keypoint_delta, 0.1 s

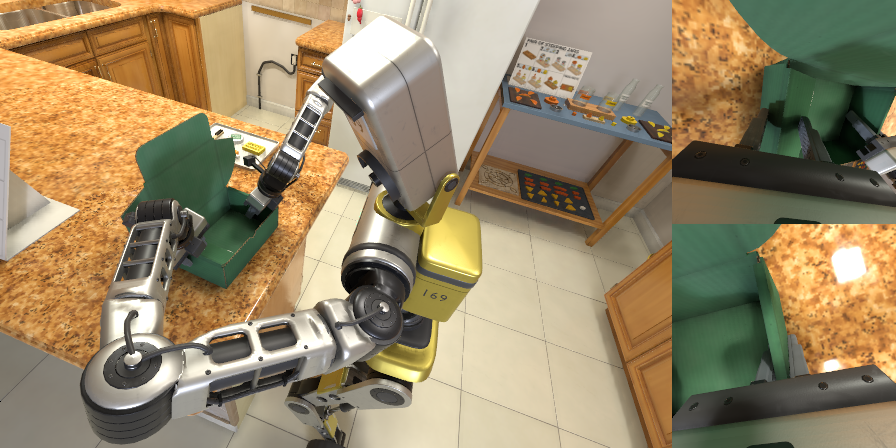R -149 653 689, -41 90 16, 39 1 92, 13. L -241 607 491, 0 91 42, 42 -38 82, 43. Base. Camera 677, 9 69 71, 99 -13 0

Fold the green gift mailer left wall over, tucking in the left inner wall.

R501518500495497506496496505 L536519520424520456432484464 B500500500
